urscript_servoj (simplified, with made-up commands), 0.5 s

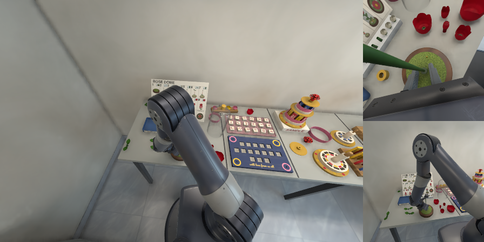R joints -49 54 102 -56 43 143, 401 205 49, 40 -40 -83, -71 -70 0, 28. Torso joints 538. Base. Head 6 50. Camera 17 163 779, 63 6 -77, 10 -100 0
servoj([-0.8620, 0.9385, 1.7794, -0.9764, 0.7462, 2.5024])
rq_move(190)
set_torso([0.538])
set_base([0.000, 0.000, 0.0000])
set_head([0.0993, 0.8783])

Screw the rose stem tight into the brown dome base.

servoj([-0.8603, 0.9331, 1.7816, -0.9737, 0.7473, 2.4970])
rq_move(202)
set_base([0.000, 0.000, 0.0001])
